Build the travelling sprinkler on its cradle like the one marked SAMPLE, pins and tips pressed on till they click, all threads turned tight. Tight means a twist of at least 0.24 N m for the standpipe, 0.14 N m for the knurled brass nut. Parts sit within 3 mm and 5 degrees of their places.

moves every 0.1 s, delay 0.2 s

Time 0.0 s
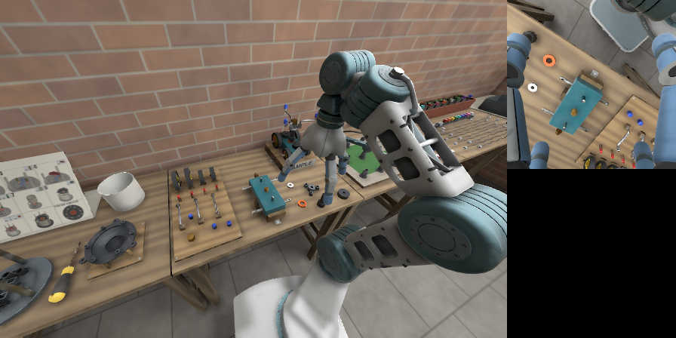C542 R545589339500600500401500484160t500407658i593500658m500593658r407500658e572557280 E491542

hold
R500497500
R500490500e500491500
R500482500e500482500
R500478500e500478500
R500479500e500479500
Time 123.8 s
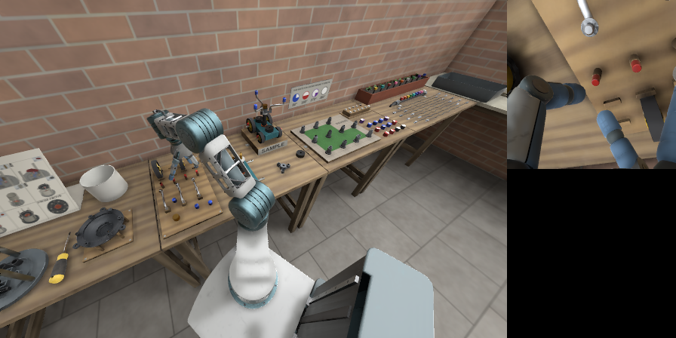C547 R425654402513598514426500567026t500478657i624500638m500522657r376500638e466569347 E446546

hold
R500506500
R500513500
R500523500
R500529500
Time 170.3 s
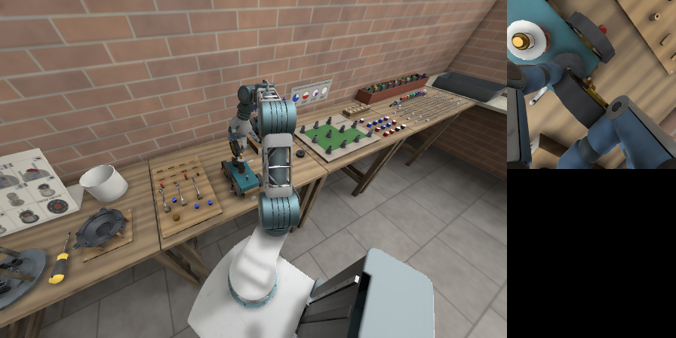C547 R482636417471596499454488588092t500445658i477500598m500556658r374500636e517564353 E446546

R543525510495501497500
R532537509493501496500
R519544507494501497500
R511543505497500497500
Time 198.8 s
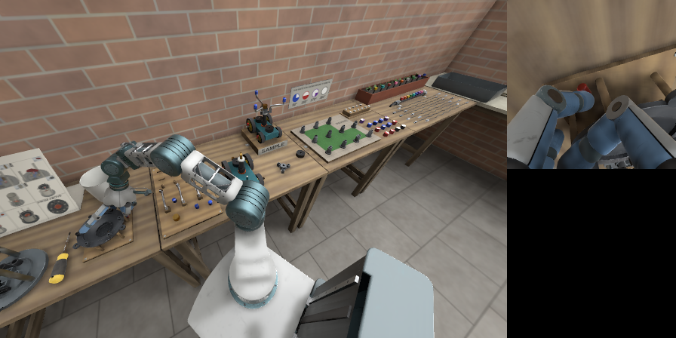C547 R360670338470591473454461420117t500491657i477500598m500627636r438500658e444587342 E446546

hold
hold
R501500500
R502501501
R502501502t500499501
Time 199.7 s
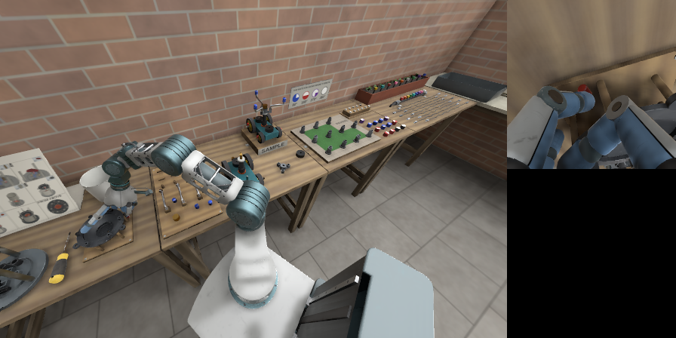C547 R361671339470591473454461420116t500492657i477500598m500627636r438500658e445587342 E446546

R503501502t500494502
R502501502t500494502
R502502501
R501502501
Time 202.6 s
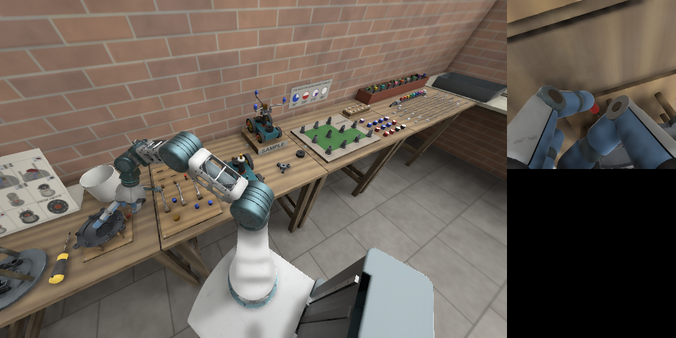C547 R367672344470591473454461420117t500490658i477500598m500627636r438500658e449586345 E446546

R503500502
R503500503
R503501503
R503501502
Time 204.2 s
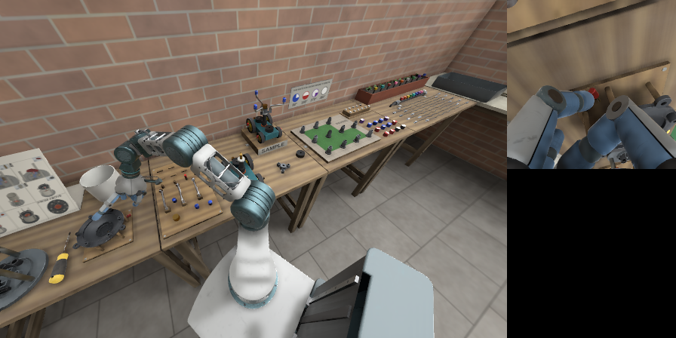C547 R371662348470591473454461420117t500490658i477500598m500627636r438500658e454581346 E446546

hold
hold
Rt500490500i501500510m500499501
Ri506500516m500489510
Rt500491500i508500517m500481515
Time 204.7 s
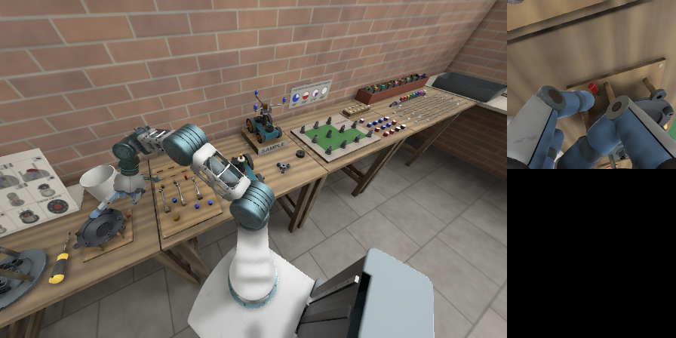C547 R371660348470591473454461420117t500490658i477500598m500627636r438500658e454580346 E446546

Ri509500517m500484513
Ri511500516m500479513
Ri512500516m500479512
Ri513500515m500478511
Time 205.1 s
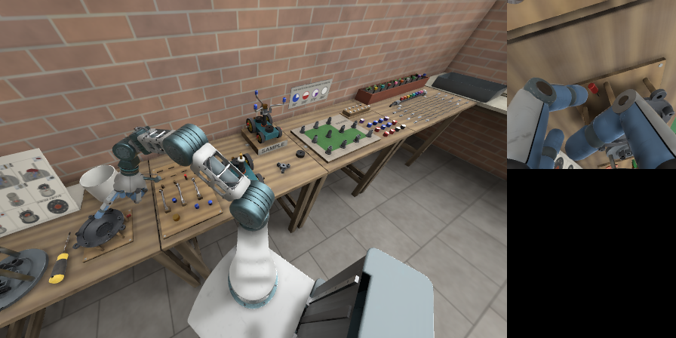C547 R371660348470591473454461420113t500480658i483500616m500612648r438500658e454580346 E446546

Ri514500514m500477509
Ri516500513m500477507
Ri517500512m500476506
Ri518500511m500476504
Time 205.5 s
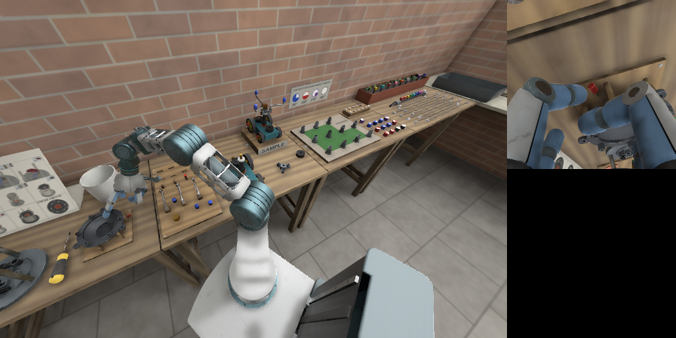C547 R371660348470591473454461420090t500480658i497500634m500589661r438500658e454580346 E446546

Ri519500510m500476502
Ri497500503m500476501
Ri520500508m500476499
Ri521500507m500480498
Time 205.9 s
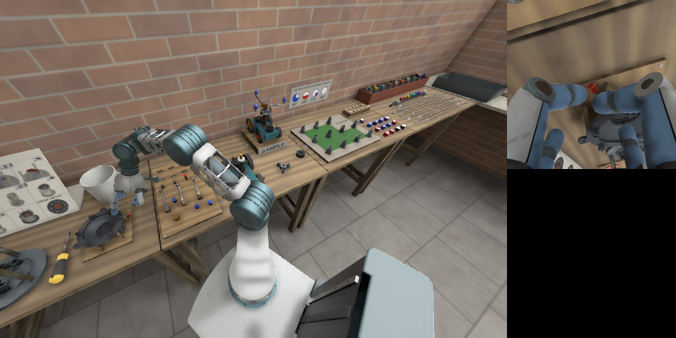C547 R371660348470591473454461420061t500480658i517500648m500560667r438500658e454580346 E446546

Ri521500507m500485497
Ri522500505m500490497
Ri522500503m500492497
Ri522500502m500492497
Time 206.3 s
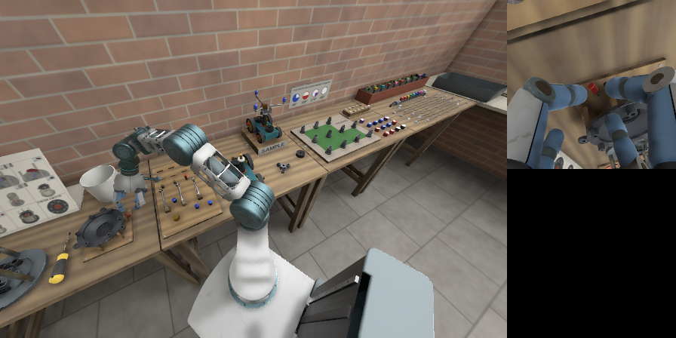C547 R371660348470591473454461420037t500480658i536500656m500536665r438500658e454580346 E446546

Ri523500500m500493496
Ri523500498m500493496
Ri523500497m500494496
Ri523500495
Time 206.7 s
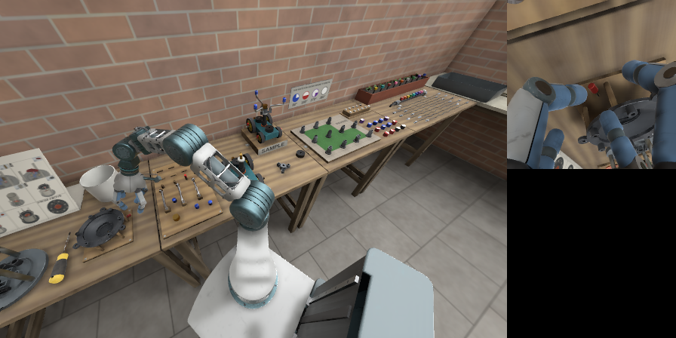C547 R371660348470591473454461420027t500480658i560500659m500526662r438500658e454580346 E446546

Ri522500494
Ri522500492
Ri519500492r511500500
Ri515500493r515500502
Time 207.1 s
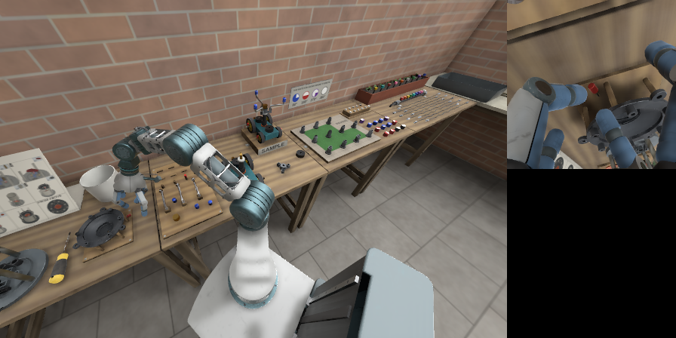C547 R371660348470591473454461420022t500480658i587500655m500521658r438500658e454580346 E446546

Ri511500495r509500503
Ri508500497r522500496
Ri507500497r522500496
Ri507500497r522500495
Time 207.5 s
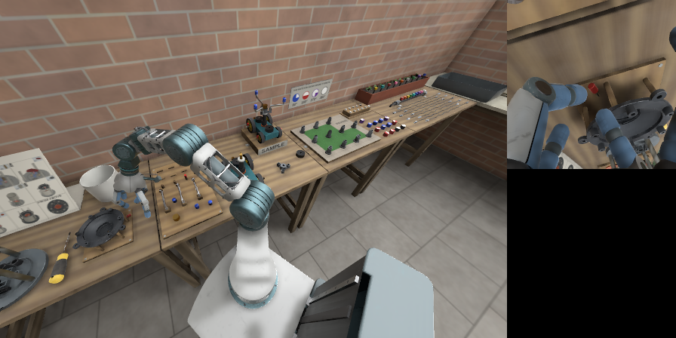C547 R371660348470591473454461420021t500480658i607500647m500520658r449500659e454580346 E446546

Ri507500496r521500493
Ri507500496r520500492
Ri507500495r519500490
Ri507500495r518500489
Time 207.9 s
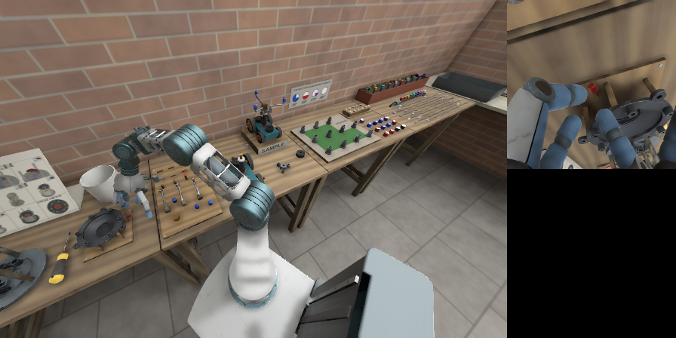C547 R371660348470591473454461420021t500480658i616500643m500520658r473500654e454580346 E446546

Ri506500495r517500488
Rr516500487
Rr515500486
Rr514500485
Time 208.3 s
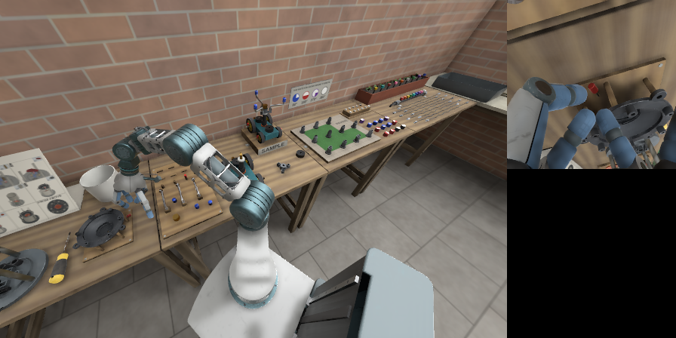C547 R371660348470591473454461420021t500480658i624500637m500520658r495500642e454580346 E446546

R500500500499502500500r513500484
R500500500497506499500r511500484
R500500500494511498500r510500483
R499500500492516497500r509500483
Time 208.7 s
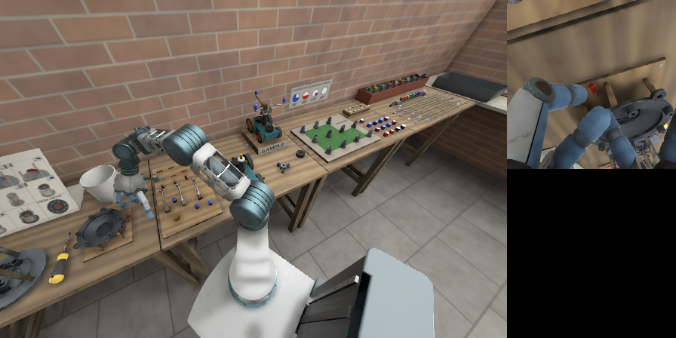C547 R371660348470591472453461421021t500480658i625500637m500520658r512500625e454580346 E446546

R499500500491520496500r506500485
R499500500489521496500r502500488
R499501499488522495500
R499501500488522495500
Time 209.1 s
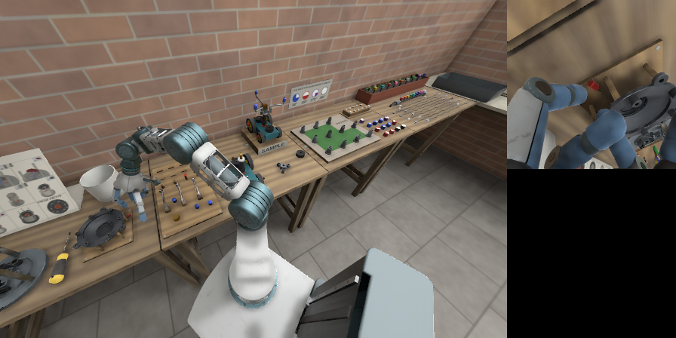C547 R371660348467590470436456438021t500480658i625500637m500520658r523500606e454579347 E446546

R499500500489521495500
R499500500488521494500
R499500500488521494500
R499501500488521494500
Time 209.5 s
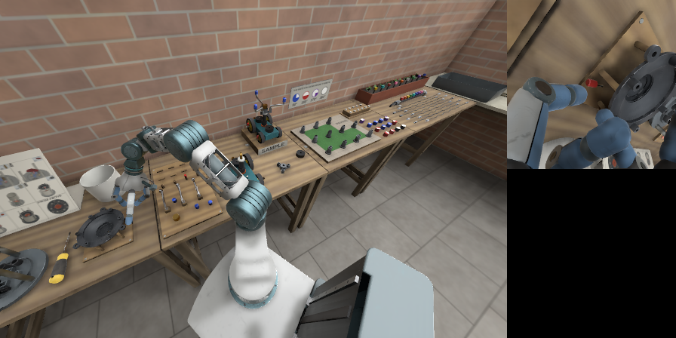C547 R370660347464587466417453470021t500480658i625500637m500520658r523500599e454578348 E446546

R499500499487520494500
R499501500487520494500e501503505
R499501500487520494500
R500500500487520494500
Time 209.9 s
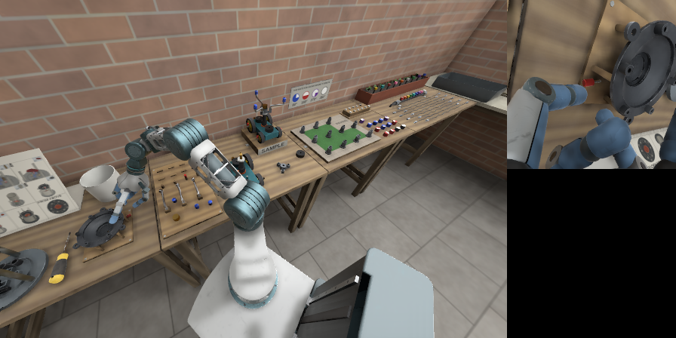C547 R369660347460584462409459506021t500480658i625500637m500520658r523500599e453578350 E446546

R498503499486520494500
R498507499485519493500
R498511499485518494500
R497515498485517495500
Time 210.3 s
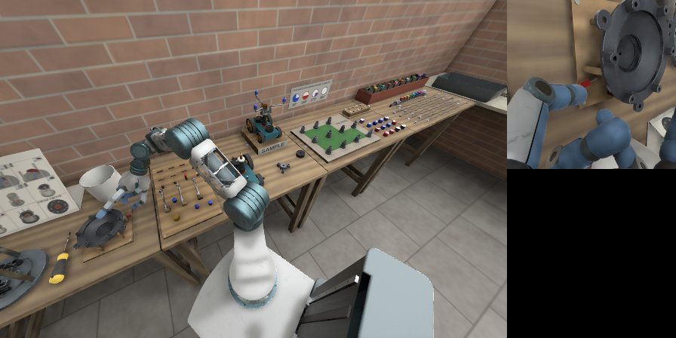C547 R369661347456580459413472540021t500480658i625500637m500520658r523500599e454579351 E446546

R498518497486515496500
R497517498487513496500
R498512498490509497500
R499508499494506499500
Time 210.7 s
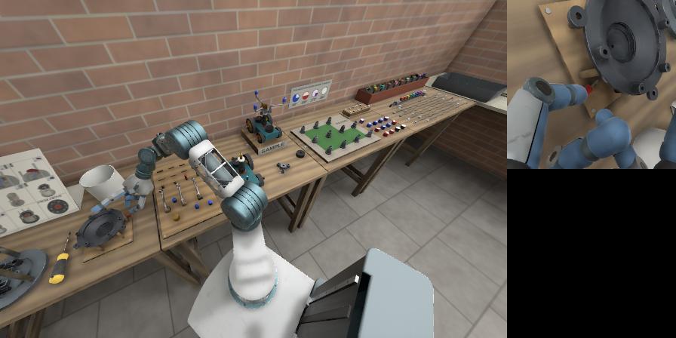C547 R368667346451574454424491565021t500480658i625500637m500520658r523500599e452582354 E446546

R500504499
R500501500499501500500
R500500500
hold
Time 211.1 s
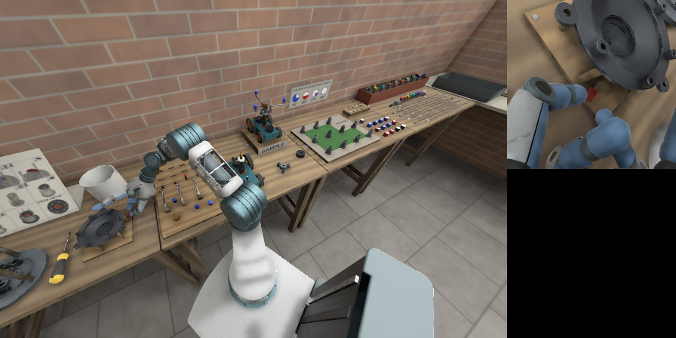C547 R367670345448570451431500572021t500480658i625500637m500520658r523500599e450585356 E446546

R500500500
R498502499501501500500
R496505497
R495506495500502500500
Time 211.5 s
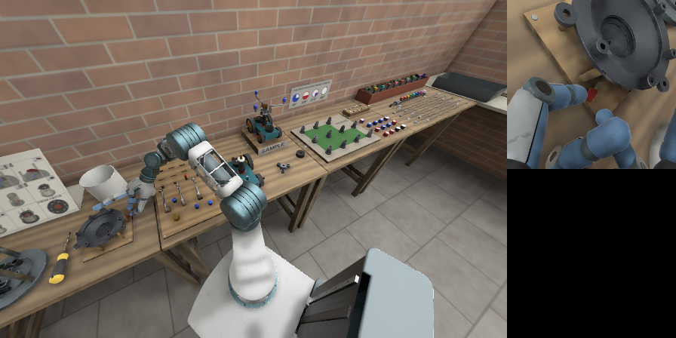C547 R367671345448570451431500573021t500480658i625500637m500520658r523500599e450585356 E446546

R495506495
R496505496500501500500
R497503497
R498502498
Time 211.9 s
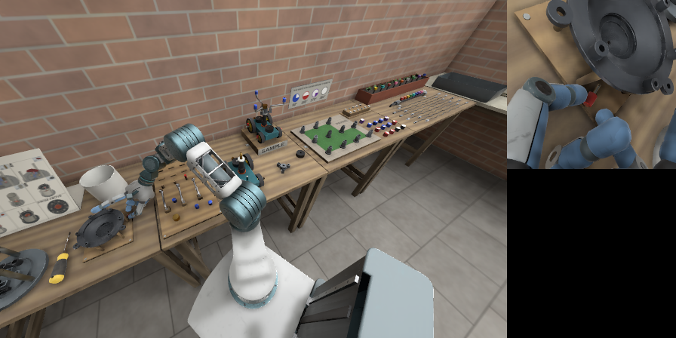C547 R365673344447570452433500574021t500480658i625500637m500520658r523500599e449586355 E446546

R498502498
R498502498
hold
hold
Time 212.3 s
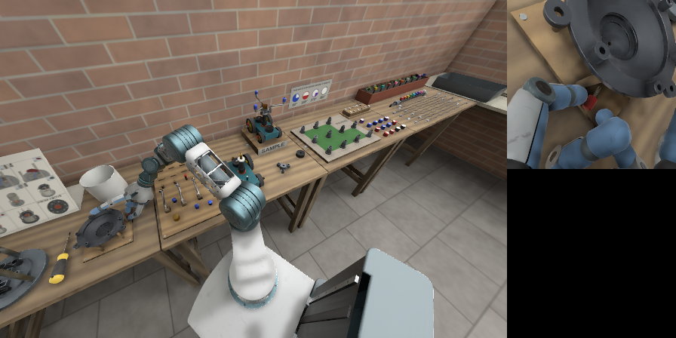C547 R364674343447570453433500574021t500480657i625500637m500520658r523500599e448586355 E446546

R499501499t500498501
Rt500497501
Rt500496502
hold
Rt500495502
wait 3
R499500498
hold
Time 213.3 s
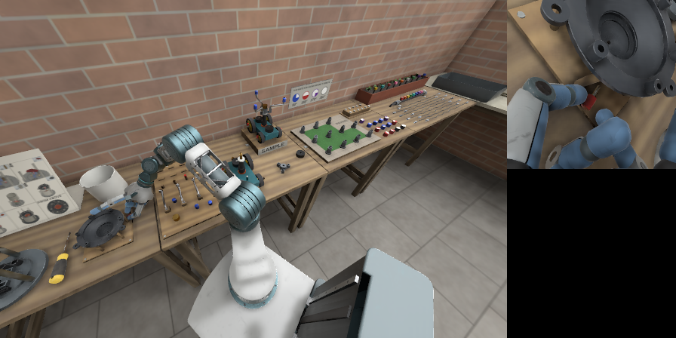C547 R363674343447570453433500575022t500480658i625500637m500520658r523500599e447586355 E446546

Rt500496501
hold
Rt500501500m500491500
Rt500514500
Rt500513501
Rt500513500
hold
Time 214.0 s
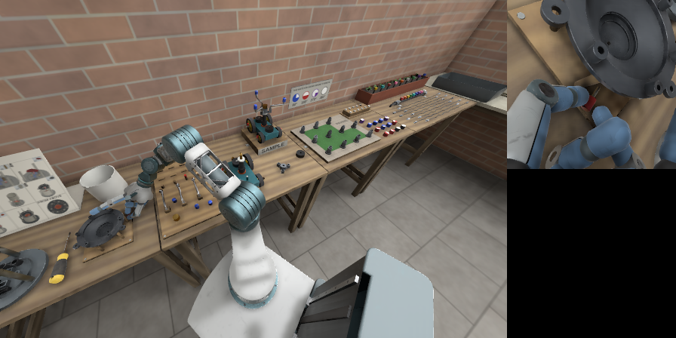C547 R363674343447570453433500574009t500486658i625500637m500514658r523500599e447586355 E446546

Rt500505497m500495498
R500501501t500502495m500492496
Rt500493497m500489494
R500501501t500489498m500487493
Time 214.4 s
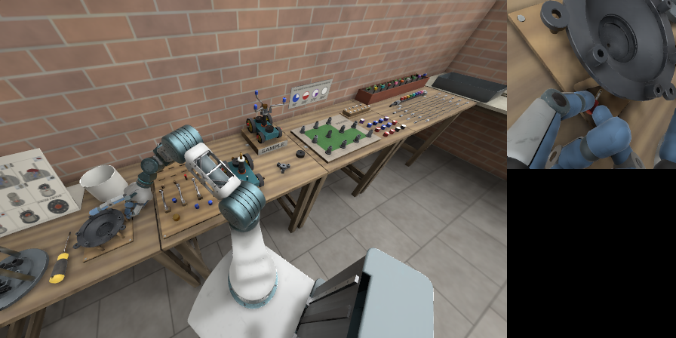C547 R363674342447570452433500574004t500491659i625500637m500515659r523500599e447586355 E446546

Rt500491497m500487493
hold
Rt500509502m500509505
Rt500513502m500518509
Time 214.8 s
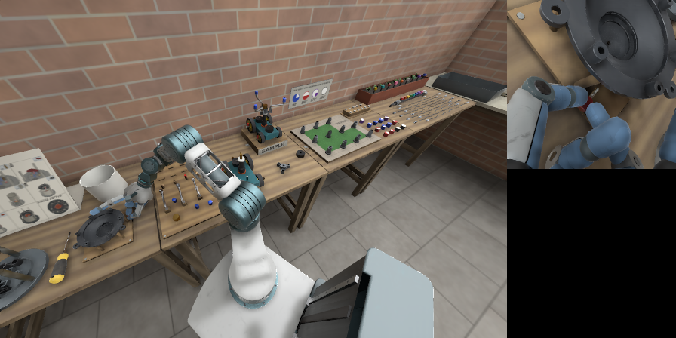C547 R363674343447570453433500574004t500481655i625500637m500504653r523500599e447587355 E446546

R500500500500501500500m500521509
R500502501500502500500m500516506
R500502502500503500500m500500499
R500502504500505499500m500491496
